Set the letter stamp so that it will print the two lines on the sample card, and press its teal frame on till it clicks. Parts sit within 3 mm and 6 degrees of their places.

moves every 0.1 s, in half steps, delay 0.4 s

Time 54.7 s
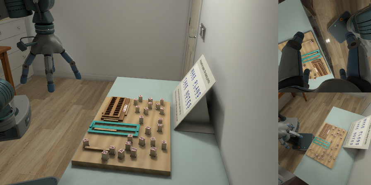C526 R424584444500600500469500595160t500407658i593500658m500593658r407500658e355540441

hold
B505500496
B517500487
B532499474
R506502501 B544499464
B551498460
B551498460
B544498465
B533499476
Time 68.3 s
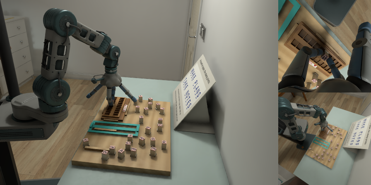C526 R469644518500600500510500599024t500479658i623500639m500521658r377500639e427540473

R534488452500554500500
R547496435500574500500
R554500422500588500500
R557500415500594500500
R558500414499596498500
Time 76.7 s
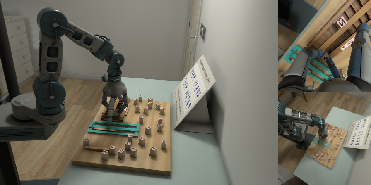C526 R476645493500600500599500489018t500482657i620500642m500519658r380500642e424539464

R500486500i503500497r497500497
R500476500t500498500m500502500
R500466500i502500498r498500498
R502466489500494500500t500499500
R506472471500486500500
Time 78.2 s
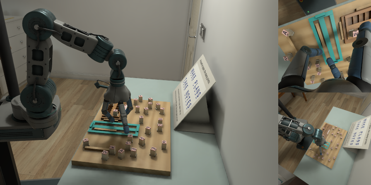C526 R483636455500600501588500547025t500478657i624500638m500522657r376500638e418540450

R516514418499462498500
R509518446497474500500
R507518472497486500500
R504514489
R502510499
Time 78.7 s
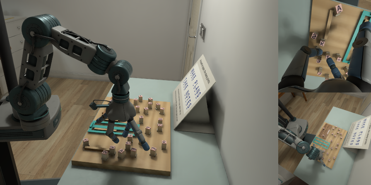C526 R488638426500600501558499581025t500478657i624500638m500522657r376500638e424543440

hold
hold
hold
hold
hold
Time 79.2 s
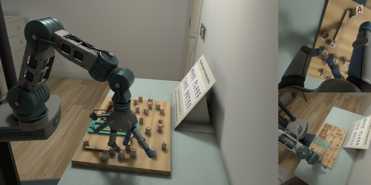C526 R489641422500600500553500585025t500478657i624500638m500522657r376500638e426544438

hold
R497512500
R494524499
R496530498
R499530498e507510490
R500522500
R500512500t500505500m500495500
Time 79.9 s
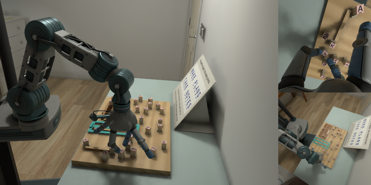C526 R488644422500600500553500585025t500478657i624500638m500522657r376500638e427544438

hold
Rt500505500m500495500
Rt500505500m500495500
Rt500501499m500497498r501500501
Ri498500501r503500503
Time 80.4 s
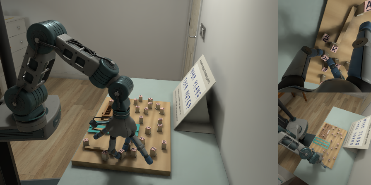C526 R489649422500600500553500585018t500481657i624500638m500519657r376500638e428546437

R500498500i498500502r504500504
R500484500i497500503m500498499
R498468501i496500504r501500501
R500450503i497500502
R499440508500504500500i499500500
R496446528500512500500
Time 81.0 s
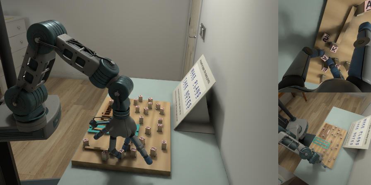C526 R488648422500600500553500585016t500482657i622500640m500518657r379500641e428546437

R492460553500522500500
R488478581501534502500
R485492601501544502500
R482500613500548500500
R481502619500550500500
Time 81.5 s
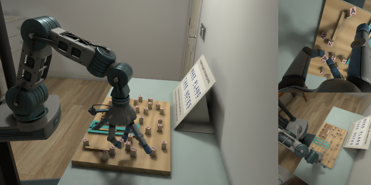C526 R488635426501600500558500581017t500482657i620500642m500518657r380500642e421542441

R481500619501550502500
R483500618501550502500
R481500619503550500500
R481500619503550500500
R480502614501550502500e511500529
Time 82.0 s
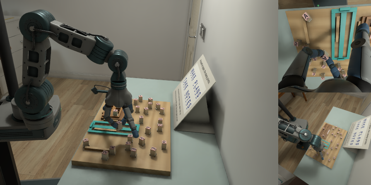C526 R483634454501600499586500550017t500482657i620500642m500518657r380500642e417539451

R483502608501546502500
R487504587503538500500
R491504564502528499500
R495504536502516499500
R498504514
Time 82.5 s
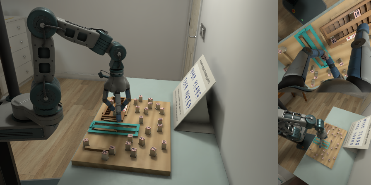C526 R478634485500600499600500507017t500482657i620500642m500518657r380500642e419539460

R500502503
hold
hold
hold
hold
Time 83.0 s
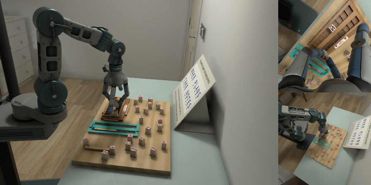C526 R477635497501600500599499489017t500482657i620500642m500518657r380500642e421539464

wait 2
R500510500
R500518500
R500526500
R500530500
R500530500500502500500
R500526500
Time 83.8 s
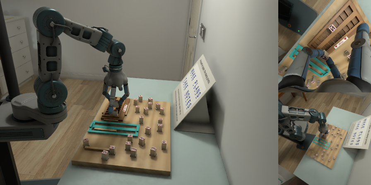C526 R477636497500600500599500489017t500482657i620500642m500518657r380500642e421539464

R500518500500500500500
R500514500
R499510498
R500508500
R500506500
